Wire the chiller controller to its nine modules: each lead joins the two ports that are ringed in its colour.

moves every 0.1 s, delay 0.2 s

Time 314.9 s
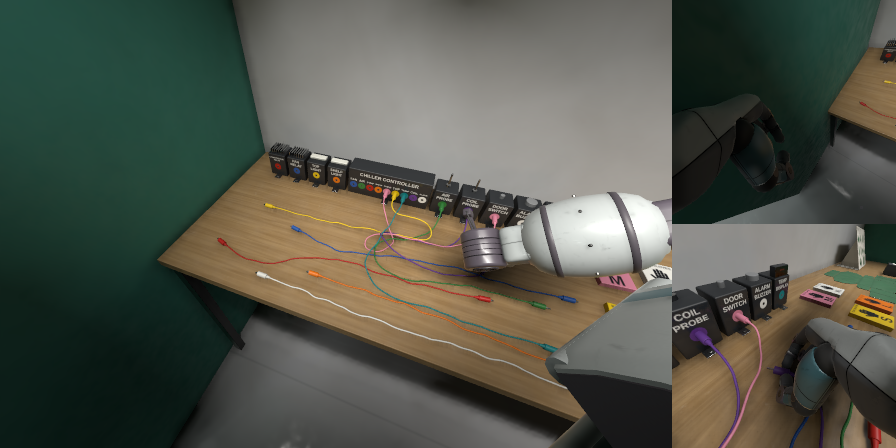C547 R612666366500591542600500499007t522538633i528576636m509555579e661549301 L363557277521598495561483423006t524461633i526422635m509446593e351539151 E473547

Ri499500499m500500507
Rt501502500m499499510
Rt501506498i500496498m500499506
Rt501502500i500499500m500500505
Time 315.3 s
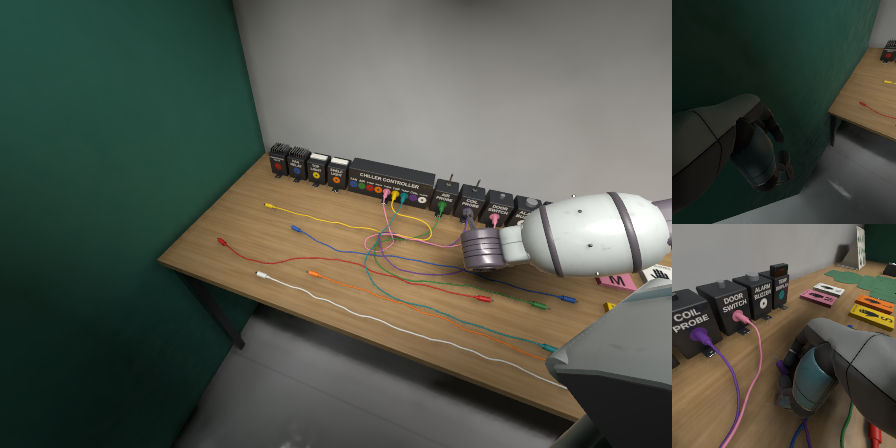C547 R612666366500591543600500499008t524538633i526578635m509554590e661549301 L363557277521598495561483423006t524461633i526422635m509446593e351539151 E473547

R500499500t500504499i500496499m500500499
R500493498t501506498i501494498m500500496
R500486495
R500482488t500504499m500500496
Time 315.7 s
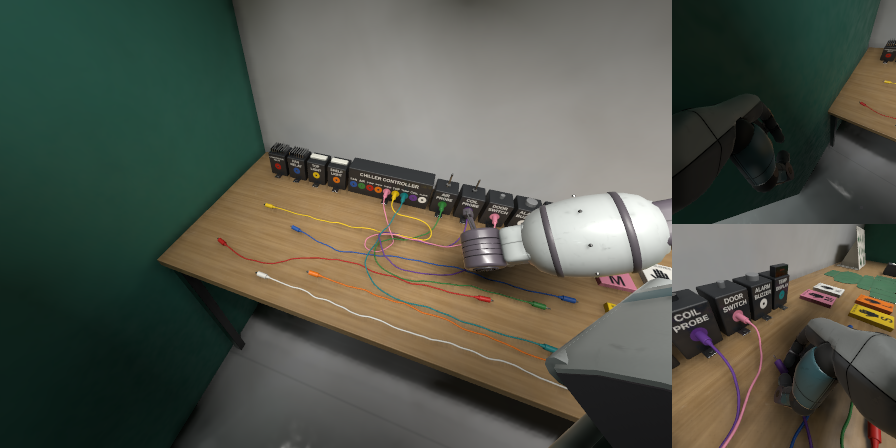C547 R612665365500591542600500499002t525542632i527574634m509554590e661549300 L363557277521598495561483423006t524461633i526422635m509446593e351539151 E473547

R500483483t500502500i500499500m500500496
R500489487t500501501i500500501m500500496
Rm500500496
Ri500500501m500501498
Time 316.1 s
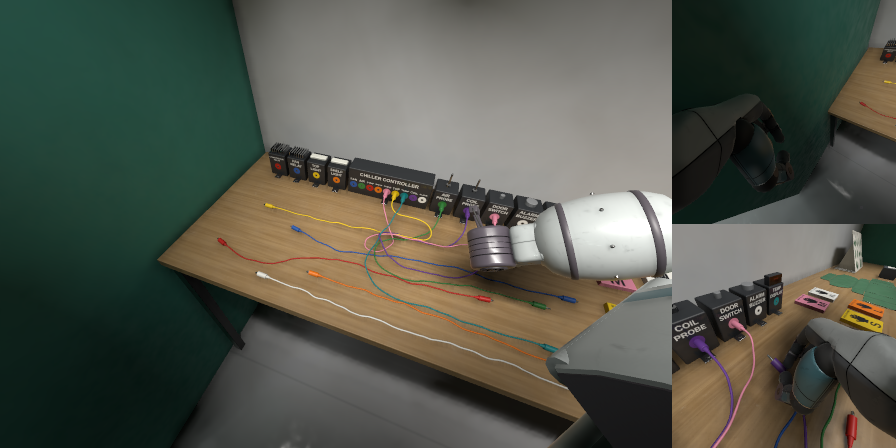C547 R612659360500590543600500499000t525544632i527572634m509554585e664546295 L363557277521598495561483423006t524461633i526422635m509446593e351539151 E473547

Rm500501500
Rm500500502
Rt499500500m500500504
R500500499500502500500m500500504
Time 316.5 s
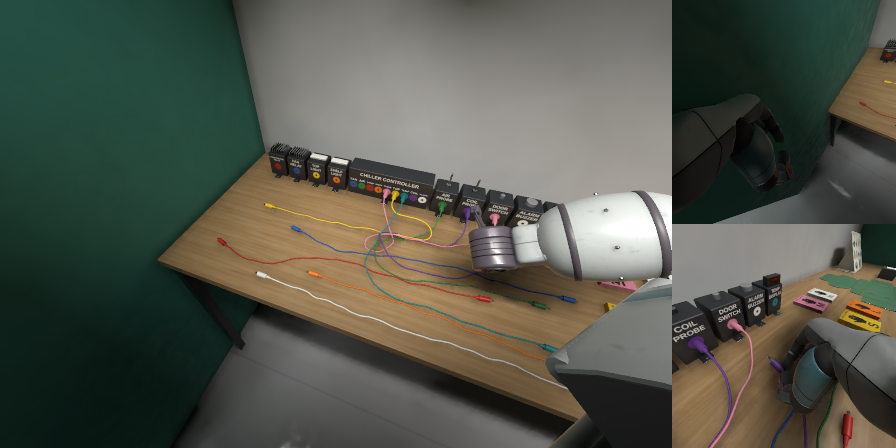C547 R612659360500591542600500499000t525544633i527573635m509555584e664546295 L363557277521598495561483423006t524461633i526422635m509446593e351539151 E473547

R501500500500506500500m500500504
R501499500500511500500
R501499501500516500500m500500502
R501499500500520500500
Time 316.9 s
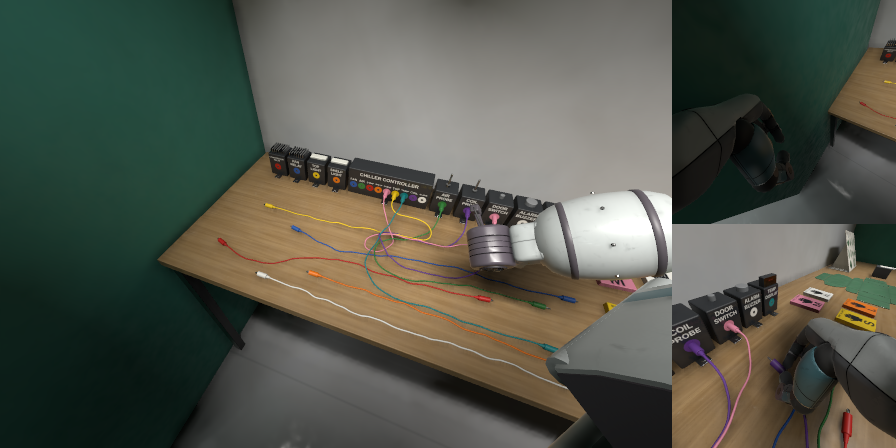C547 R613659360504590542600500491000t524544633i527573635m509554588e663547297 L363557277521598495561483423006t524461633i526422635m509446593e351539151 E473547

R502500500499521500500m500500501
R502501500499521500500m500500501
R503502501499521500500
R502502500499518500500m500500501
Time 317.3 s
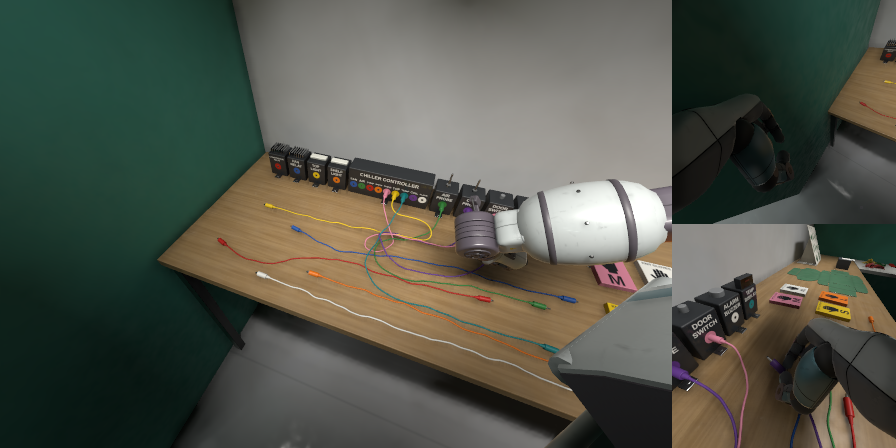C547 R614658360515590540593500464000t524544633i527573635m509554590e659549304 L363557277521598495561483423006t524461633i526422635m509446593e351539151 E473547

R501501500500514500500
R501501500500509500500
hold
hold
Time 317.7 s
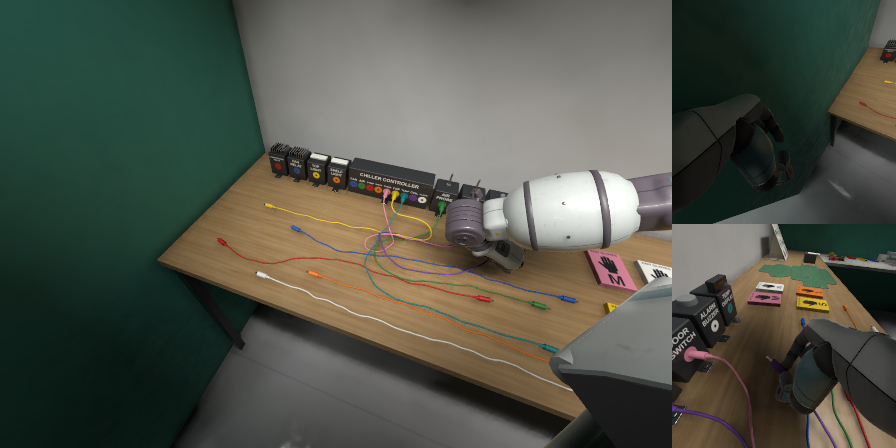C547 R615659360523590536584501445000t524544633i527573635m509554590e657551308 L363557277521598495561483423006t524461633i526422635m509446593e351539151 E473547

hold
R501501500500504500500
R503502501500509500500
R506504502500513500500
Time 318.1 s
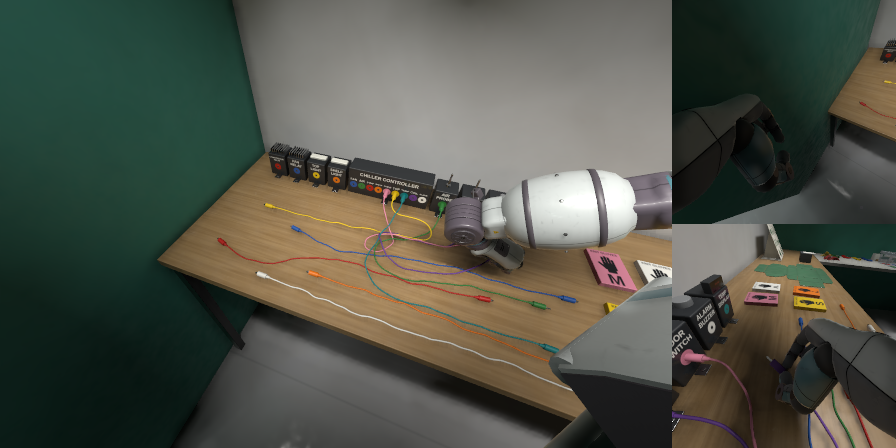C547 R615659360525590535581500441000t524544633i527573635m509554590e656551308 L363557277521598495561483423006t524461633i526422635m509446593e351539151 E473547

R508505502499517500500
R509505502499519500500
R510505502500520500500t500496500i499504500
R510506502500519500500
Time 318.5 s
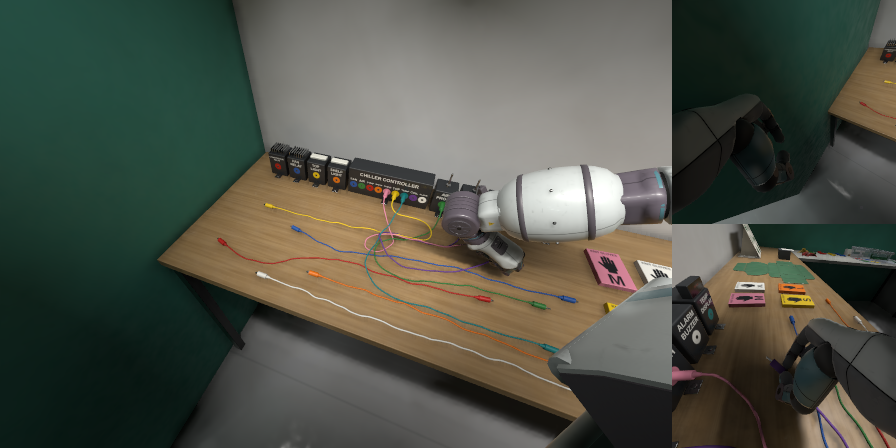C547 R618661360531591528567500426000t524544633i527573635m509554590e654552311 L363557277521598495561483423006t524461633i526422635m509446593e351539151 E473547

R509508502500518500500
R506510502500513500500m500500502e494501508
R503511501500507500500t500499500
R501509501i500501501m500500502
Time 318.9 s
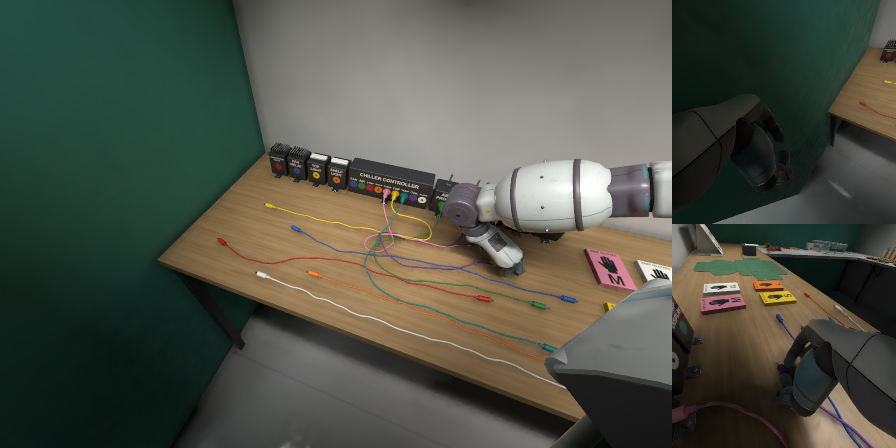C547 R622664360538590520547500412005t524541633i526577635m509554591e652553314 L363557277521598495561483423006t524461633i526422635m509446593e351539151 E473547

R501510500
R501507501
Rt500499501
hold
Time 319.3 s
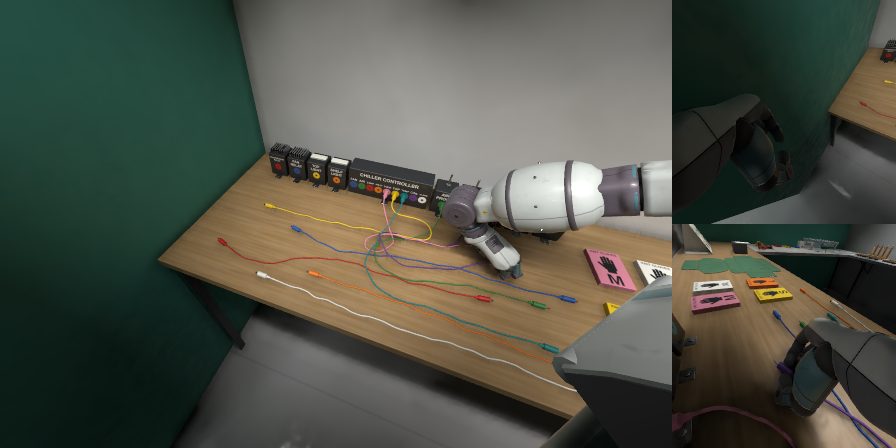C547 R622667360538590519546500411006t524540632i527578635m509554593e651554315 L363557277521598495561483423006t524461633i526422635m509446593e351539151 E473547

hold
Ri500497500
Ri500495500
Ri499500500
Rt500504499i500498499m500500499
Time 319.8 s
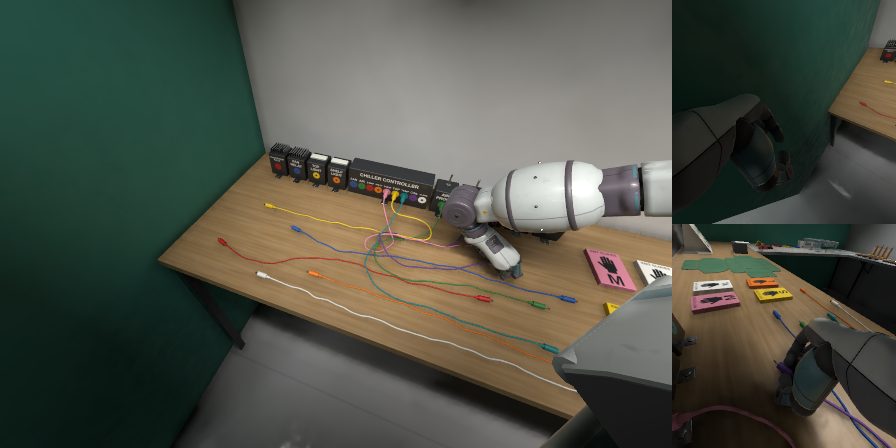C547 R622667360538590520546500411004t524540633i527575635m509554593e651554315 L363557277522598495561483423006t524461633i526422635m509446593e351539151 E473547

Rt501508497i501495497m500499496
Rt501510496i502491496
Rm500500496
Rt501508498i501492497m500500496
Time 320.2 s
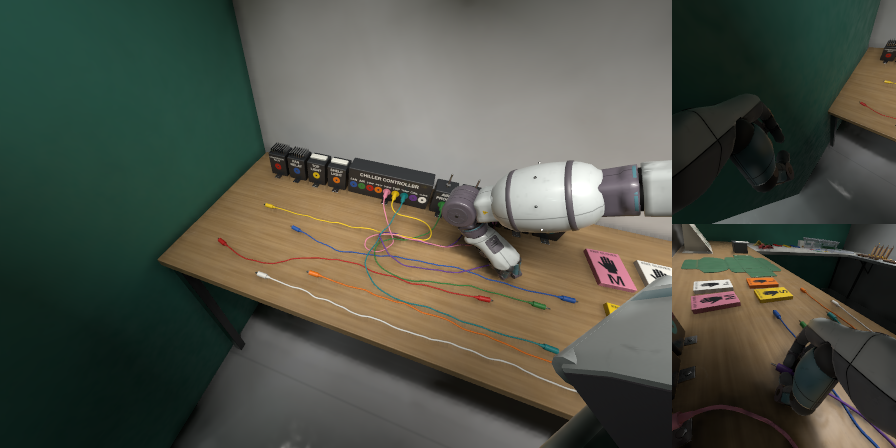C547 R622667360538590520546500411000t524544631i527573634m509553589e651554315 L363557277521598495561483423006t524461633i526422635m509446593e351539151 E473547

Rm500500496
Rt501508498i501492497m500500496
Rt501509497m500500496
hold
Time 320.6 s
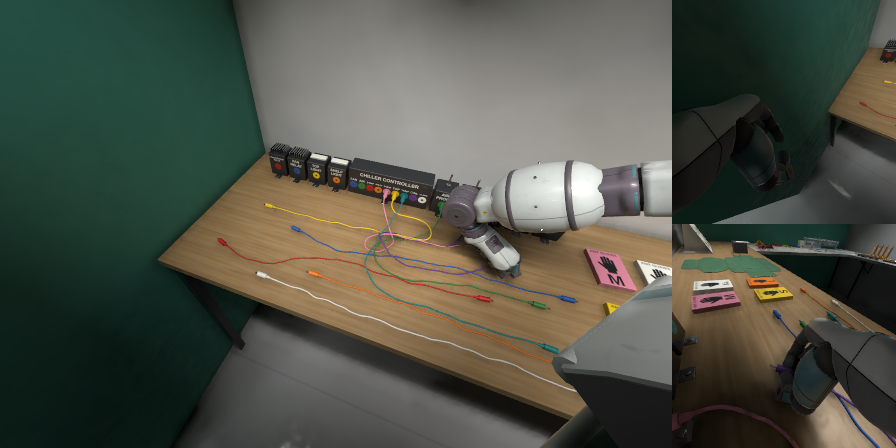C547 R622667361538590520546500411000t524544631i527572634m509554585e651554315 L363557277521598495561483423006t524461633i526422635m509446593e351539151 E473547

R500499500i502491496m500500496
R500494500
R500487500t502507498i501493497m500501497
R500480500t502504499i500496498
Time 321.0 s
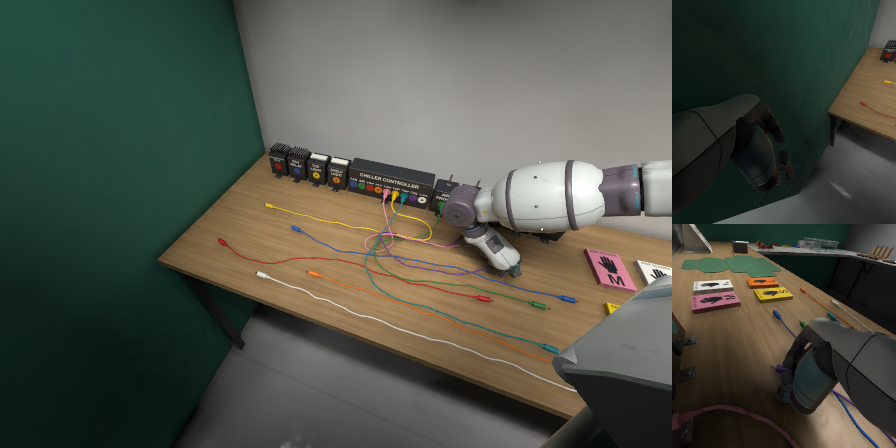C547 R622666360538590520546500411000t523545632i528572634m509554580e652554314 L363557277521598495561483423006t524461633i526422635m509446593e351539151 E473547

R500475499t502503500i500497499m500502499
R500472499t502503499
R500477500
R500488500t502505498i501496498
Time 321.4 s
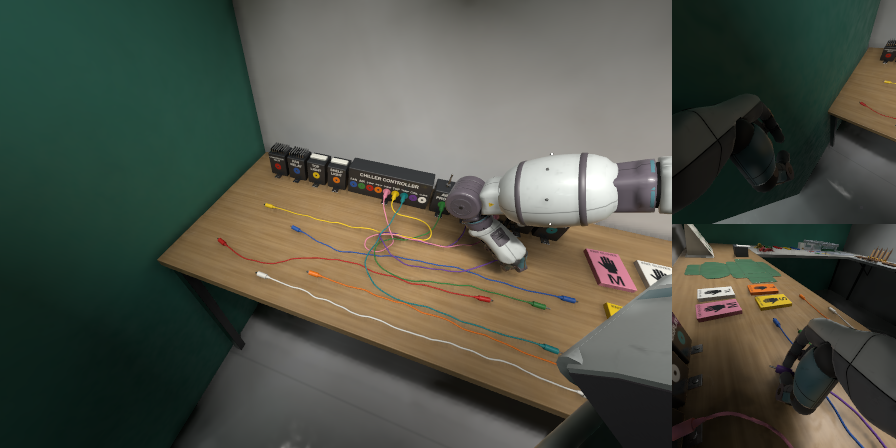C547 R622656360538591520546500411000t524544633i527572635m509556579e655551311 L363557277521598495561483423006t524461633i526422635m509446593e351539151 E473547

Rt501506497i501495497
Rt501504498i500497498
Rt501505498i501496498
hold
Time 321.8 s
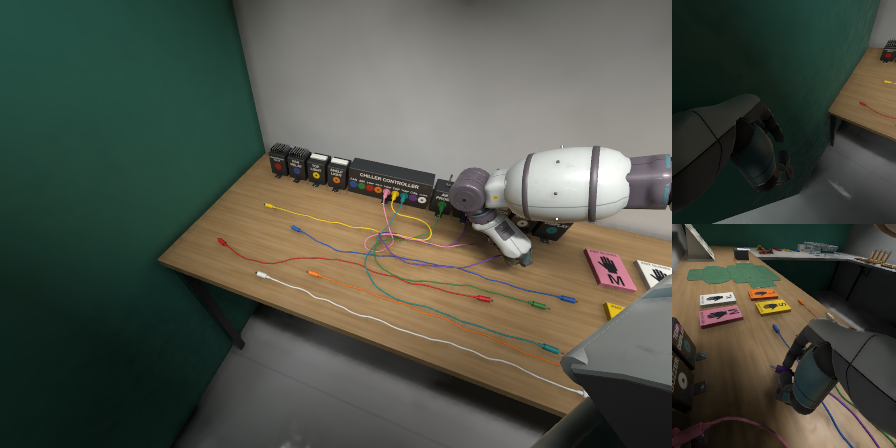C547 R622653360538591520546500411000t524544632i527572635m509556579e655550310 L363557277521598495561483423006t524461633i526422635m509446593e351539151 E473547

hold
R493492504501498501500
R484484509502495502500
R474473515503491504500
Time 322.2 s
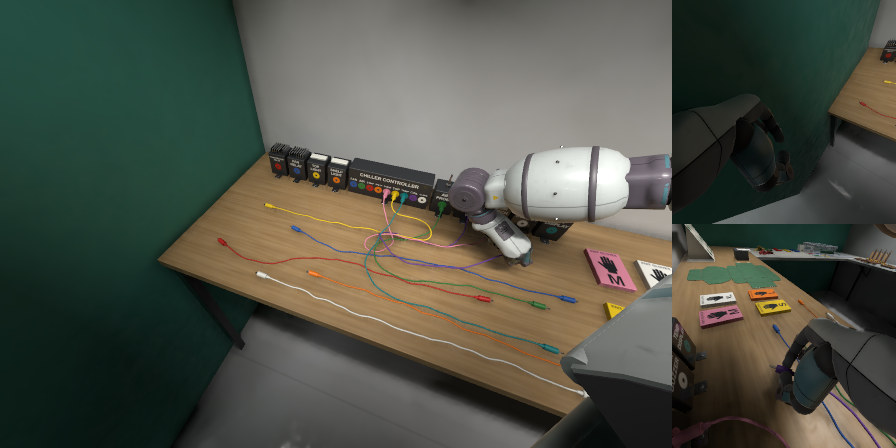C547 R620651361536591521548501412000t524544632i528573635m509556579e655550310 L362557277521598495561483423006t524461633i526422635m509446593e350539151 E473547

R467467519503488505500
R462462521504487506500i500495498
R461464521504486506500
R459470523505486506500t502506498i501494498
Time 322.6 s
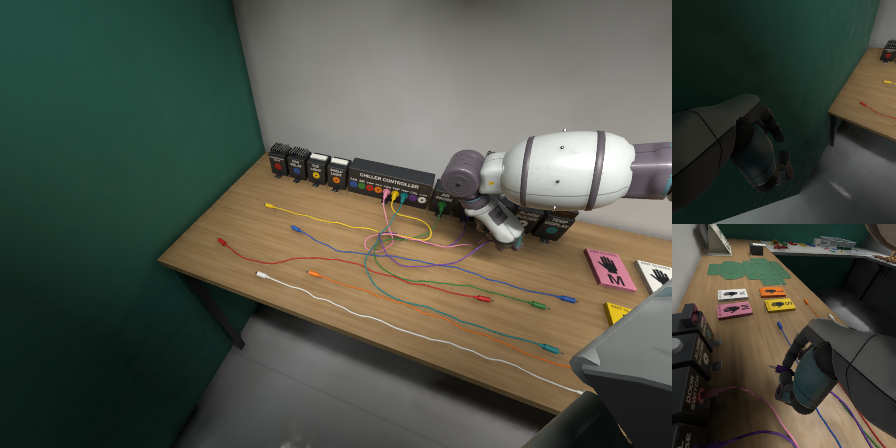C547 R608640368527592529559508420000t524544632i527572635m509556579e655549311 L363557277521598495561483423006t524461633i526422635m509446593e351539151 E473547

R457477525505486505500t502507497i501493497
R454488527506485505500t502506498i501494498e483499522
R453500527507485504500t501504498i500496498
R453513526508486504500t501505498
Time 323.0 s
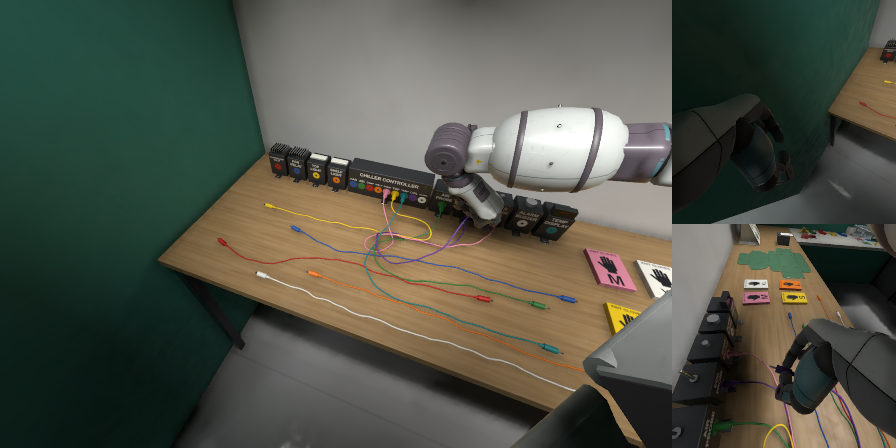C547 R590630379513591540573518434000t524544633i527572635m509556579e650548317 L363557277521598495561483423006t524461633i526422635m509446593e350539151 E473547

R455523524508488504500t501506497i501494497
R458530523508489503500t501507497i501493497
R462534523507489503500t502508496i502492496
R470537525505489504500t502509496
